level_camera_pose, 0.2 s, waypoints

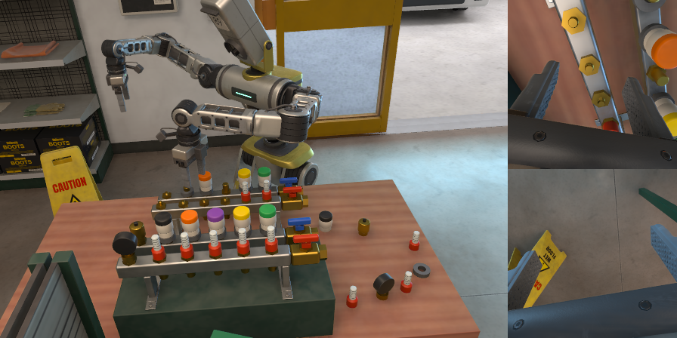R -532 661 1543, 0 100 0, 13 0 -99, 110. L -212 706 1068, -1 100 0, 46 0 89, 65. Base. Camera 1759, -3 54 84, 100 5 0
R367665636500600500513500401110 L447676517499600500546500589065 B500500500

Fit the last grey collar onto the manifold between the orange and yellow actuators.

L458678509500600500546500589064
